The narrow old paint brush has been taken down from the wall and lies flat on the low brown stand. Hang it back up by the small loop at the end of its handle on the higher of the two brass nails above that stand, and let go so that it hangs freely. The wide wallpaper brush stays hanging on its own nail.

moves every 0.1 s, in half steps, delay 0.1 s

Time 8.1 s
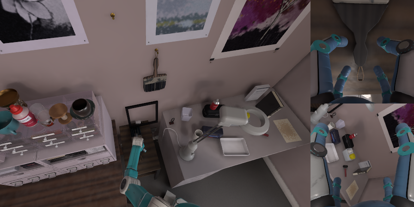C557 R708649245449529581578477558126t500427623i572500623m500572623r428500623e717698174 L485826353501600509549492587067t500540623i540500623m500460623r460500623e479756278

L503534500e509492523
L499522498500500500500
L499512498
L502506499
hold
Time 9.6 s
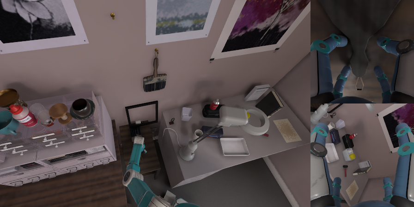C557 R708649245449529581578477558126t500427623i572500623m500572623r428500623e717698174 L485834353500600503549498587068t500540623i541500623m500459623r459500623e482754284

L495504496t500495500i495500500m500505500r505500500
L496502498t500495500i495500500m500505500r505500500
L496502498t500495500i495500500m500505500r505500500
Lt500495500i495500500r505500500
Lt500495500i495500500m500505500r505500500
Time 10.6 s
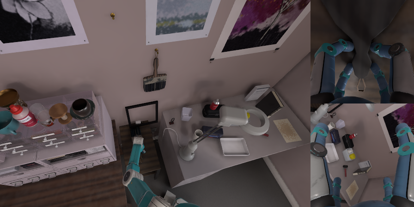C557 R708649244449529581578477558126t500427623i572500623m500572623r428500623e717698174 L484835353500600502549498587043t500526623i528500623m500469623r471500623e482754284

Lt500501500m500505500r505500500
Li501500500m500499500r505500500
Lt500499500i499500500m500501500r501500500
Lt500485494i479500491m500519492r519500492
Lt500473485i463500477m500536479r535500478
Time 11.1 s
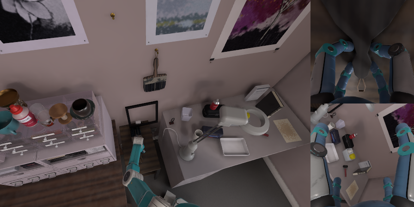C557 R708649244449529581578477558126t500427623i572500623m500572623r428500623e717698174 L484835353500600503549498587041t500526623i527500623m500472623r475500623e482754284

Lt500466477i455500464m500544466r543500464
Lt500468478i457500466m500542467
Lm500541468r541500466
L499488498
L499474498
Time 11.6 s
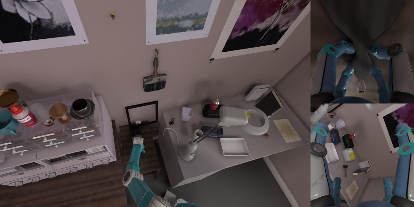C557 R708649245449529581578477558126t500427623i572500623m500572623r428500623e717698174 L484835353500600503549498587033t500522622i523500622m500476621r479500621e482754284

L498452501503500500500
L498436501508500501500
L497430500521500502500
L496430498535500504500e457506430
L498434497542500504500
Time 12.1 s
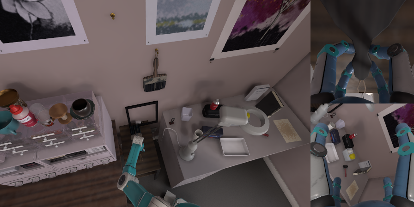C557 R708649245449529581578477558126t500427623i572500623m500572623r428500623e717698174 L484823353499599510550492586033t500522622i523500622m500476621r479500621e474753278

L500438497544500503500
L500442497542500504500
L498442497544500505500
L498440497544500505500
L499440498540500503500
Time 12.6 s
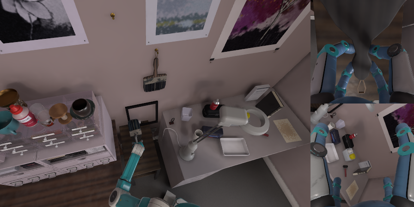C557 R708649245449529581578477558126t500427623i572500623m500572623r428500623e717698174 L484806353495588548551461577033t500522622i523500622m500476621r479500621e466754258

L499444498530500503500
L499450498518500501500
L500468500508500501500
hold
hold
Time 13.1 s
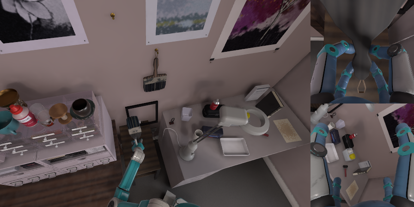C557 R708649244449529581578477558126t500427623i572500623m500572623r428500623e717698174 L484793353494574566552445566033t500522622i523500622m500476621r479500621e464754248

hold
L510478507502500499500
L524456520503498498500
L537434530505492494500
L545420539507486490500
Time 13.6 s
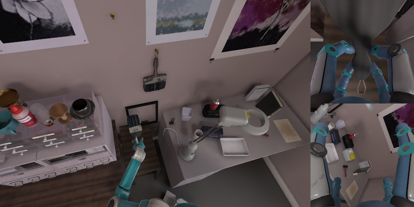C557 R707649244449529581578477558126t500427623i572500623m500572623r428500623e717698174 L486789355494574567551444566033t500522622i523500622m500476621r479500621e465754251

L550408545509476479500
L551402547509468469500e538508579
L547400547507462463500e535498586
L541404547506458461500e536490587
L539406546509458459500e532480585
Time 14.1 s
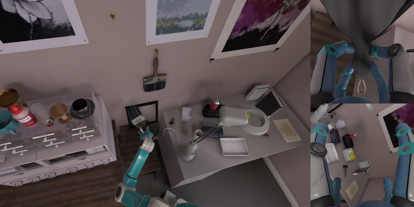C557 R708649245449529581578477558126t500427623i572500623m500572623r428500623e717698174 L499765367493571570520432570033t500522622i523500622m500476621r479500621e473757269

L537406545512458459500e524470581
L535406544515458459500e516462577
L529404543518460460500e510454572
L523404542521462460500e501448563
L521406542523462461500e497444557
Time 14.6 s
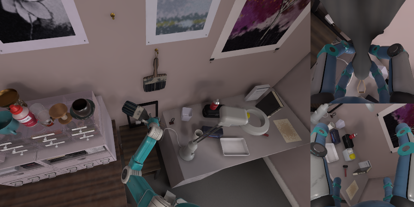C557 R708649245449529581578477558126t500427623i572500623m500572623r428500623e717698174 L508739379492565575465427559032t500522622i523500622m500476621r479500621e479748291

L517406540525464460500e496442552
L513404538527466458500e493438547
L507402537527466458500e492436543
L501402536528468457500e495436538
L498402534528470457500e494438532
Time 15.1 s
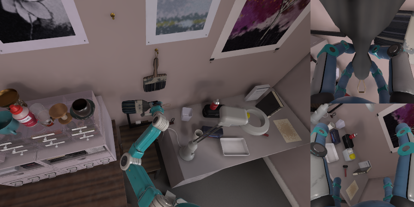C557 R708649245449529581578477558126t500427623i572500623m500572623r428500623e717698174 L512714391488551585424440525032t500522622i523500622m500476621r479500621e478732305

L491402531530472456500e493438527
L486402528529474454500m499541468r540500467e491442521
L479400525530476453500e490442517
L474402522530478453500e489444513
L467404519530480453500e486444508
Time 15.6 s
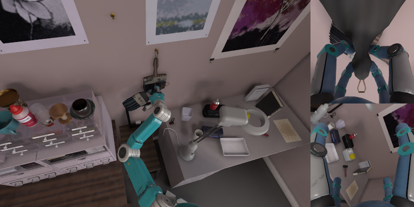C557 R708649245449529581578477558126t500427623i572500623m500572623r428500623e717698174 L509687399483533593403476490032t500522622i523500622m500476621r479500621e476715312

L461406514530482453500e485450503
L455406510532482452500e486456501
L449408508532484452500e486460498
L445410506531486450500e488464497
L437410501528490450500e496472501
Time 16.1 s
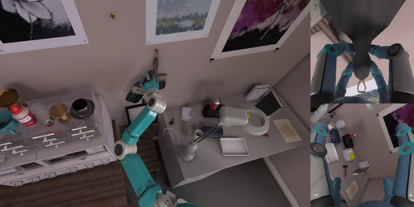C557 R708649245449529581578477558126t500427623i572500623m500572623r428500623e717698174 L498662404477515596407526474032t500522622i523500622m500476621r479500621e473702313

L429410497525492450500t500470480i458500466m499541469e504480505
L423412492520494456500m499541469e504474505
L417412488514496465500m499541469e498462501
L422420485509496479500m499541469e492458496
L432436485505498489500m499541469
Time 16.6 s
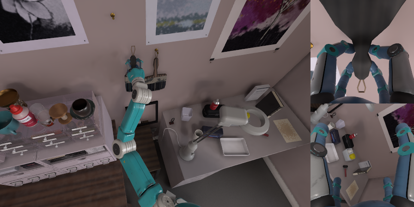C557 R708649245449529581578477558126t500427623i572500623m500572623r428500623e716698174 L478638403475505597429567478032t500522622i523500622m500476621r479500621e472694314

L450454489m499541469
L467468492m499541469
L483482493m499541469
Lm499541469
L499498498m499541469
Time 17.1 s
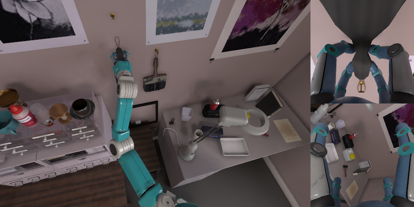C557 R708649245449529581578477558126t500427623i572500623m500572623r428500623e717698174 L466627400474505596433571478032t500522622i523500622m500476621r479500621e470686312

Lm499541469
L500494500m499541469
L501480502m499541469
L499464506m498541469
L500446510m498541469
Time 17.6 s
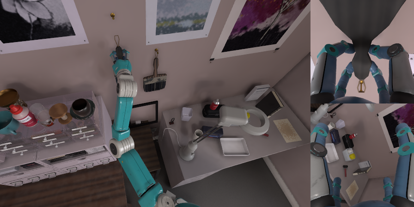C557 R707649245449529581578477558126t500427623i572500623m500572623r428500623e717698174 L466625401474505596433571478032t500522622i523500622m500476621r479500621e471685312

L499438516m498541469
L499442518500502500500m498541469
L499452518m498541469
L499464516m498541468e519456499
L498476511m498541468
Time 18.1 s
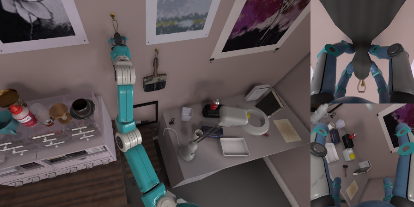C557 R708649245449529581578477558126t500427623i572500623m500572623r428500623e716698174 L466611406474505597433571479032t500522622i523500622m500476621r479500621e480671316

L495486504m498541469
Lm498541469
Lm498541469
Lm498541468
Lm498541468
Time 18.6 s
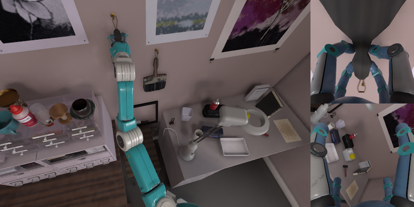C557 R708649245449529581578477558126t500427623i572500623m500572623r428500623e717698174 L465609407474505597433571479032t500522622i523500622m500476621r479500621e482667315

Lm498541469
L498496497m498541469
Lm498541469
Lm498541468
Lm498541468
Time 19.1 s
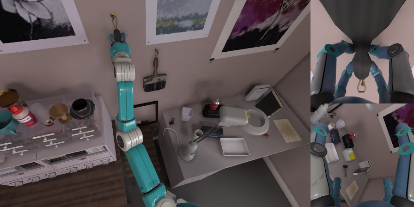C557 R708649245449529581578477558126t500427623i572500623m500572623r428500623e717698174 L465609407474505597433571479032t500522622i523500622m500476621r479500621e482667315

Lm498541468
Lm498541468
Lm498541468
L494498502m498541468
L492498506m498541468e496494495
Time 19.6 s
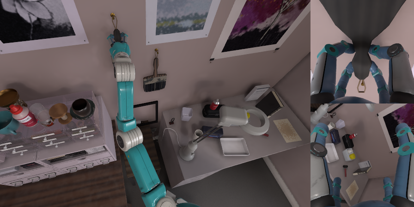C557 R708649245449529581578477558126t500427623i572500623m500572623r428500623e717698174 L465609407474505597433571479032t500522622i523500622m500476621r479500621e482667315

L495498506m498541468e496492495
L495498506m498541468e498490497
L497498510m498541468
L497498510m498541468
L499498508m498541468
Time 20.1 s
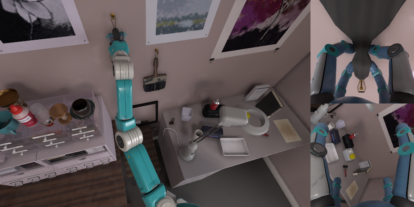C557 R708649245449529581578477558126t500427623i572500623m500572623r428500623e717698174 L463610409474505597433571479032t500522622i523500622m500476621r479500621e482665314

L498496507m498541468
L496498508m498541468
L498500507m498541468
L497504502m498541468e489498495
L497506500m498541468
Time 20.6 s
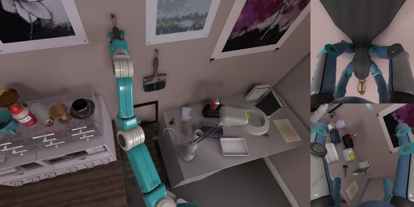C557 R708649245449529581578477558126t500427623i572500623m500572623r428500623e717698174 L463610412474505597433571479032t500522622i523500622m500476621r479500621e484663315

L496506498m498541468
L499506498m498541468
L499506498m498541468
L499496498m498541468
Lm498541468
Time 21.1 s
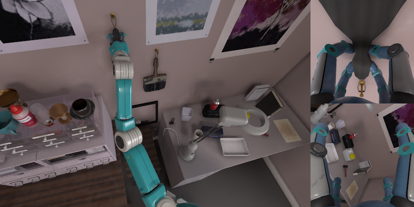C557 R708649244449529581578477558126t500427623i572500623m500572623r428500623e717698174 L463612412474504597433571479032t500522622i523500622m500476621r478500621e481665314

Lm498541468
Lm498541468
Lm498541468
Lm498541468
Lt500474484i462500473m498537475r536500474
L500498497t500488495i481500492m499518492r518500492
Lt500501500i500500501m500500501r500500501
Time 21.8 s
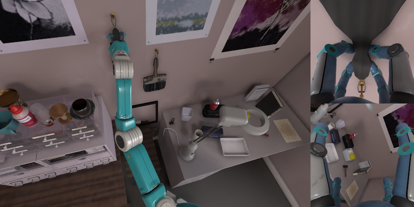C557 R708649245449529581578477558126t500427623i572500623m500572623r428500623e717698174 L463612412474505597433571479033t500522622i523500622m500476621r478500622e481664314

L499498496t500502500i501500500m500499500r499500500
Lt500502500i502500500m500498500r498500500
L499498496t500503499i503500499m500497499r497500499
L499496496t500511500i511500500m500489500r488500500
L500496490t500523500i522500500m500478500r476500500
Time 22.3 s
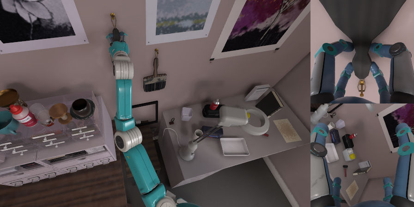C557 R708649245449529581578477558126t500427623i572500623m500572623r428500623e717698174 L463612411474505597433571479042t500527622i528500623m500472622r474500622e481665314

L503498483t500526501i526500500m500474501r472500500
L505498469t500518500i518500500m500482500r481500500
L509498454t500508500m500492500r491500500
L513502433
L516506419
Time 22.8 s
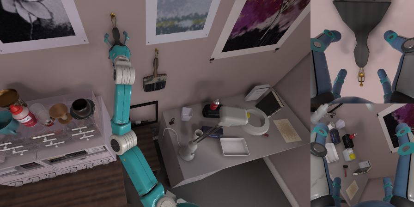C557 R708649245449529581578477558126t500427623i572500623m500572623r428500623e717698174 L465612403474505597433571479092t500553623i552500623m500447623r448500623e475668312

L516510419
L515514425
L514514441
L511510457500500500500e480514483
L506506478e497516502
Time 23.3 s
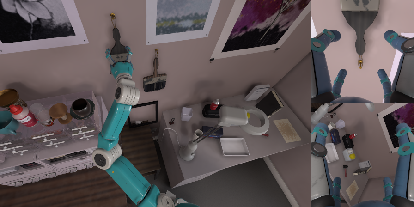C557 R707649244449529581578477558126t500427623i572500623m500572623r428500623e717698174 L470616385475504597432571479093t500553623i553500623m500447623r447500623e459671298

L501502494e501508504
hold
hold
L499498498
hold
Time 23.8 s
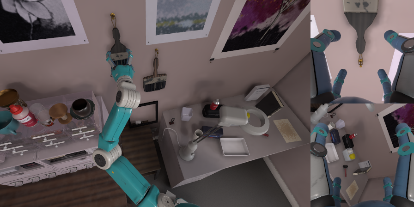C557 R708649244449529581578477558126t500427623i572500623m500572623r428500623e717698174 L471616383475505597432571479093t500553623i553500623m500447623r447500623e459673299

hold
hold
hold
hold
hold
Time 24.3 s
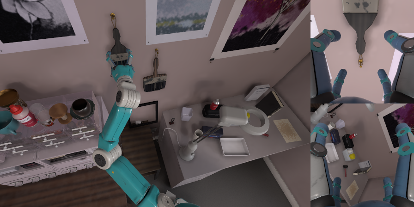C557 R708649244449529581578477558126t500427623i572500623m500572623r428500623e717698174 L471617383475505597432571479093t500553623i553500623m500447623r447500623e459673299

hold
hold
hold
hold
hold
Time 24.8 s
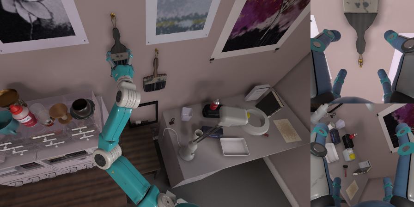C557 R708649245449529581578477558126t500427623i572500623m500572623r428500623e717698174 L471617383475505597432571479093t500553623i553500623m500447623r447500623e459673299

hold
hold
hold
hold
hold
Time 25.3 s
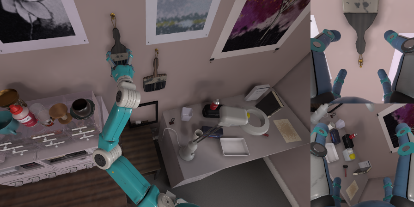C557 R708649245449529581578477558126t500427623i572500623m500572623r428500623e717698174 L471617383475505597432571479093t500553623i553500623m500447623r447500623e459673299

hold
hold
hold
hold
hold
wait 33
done
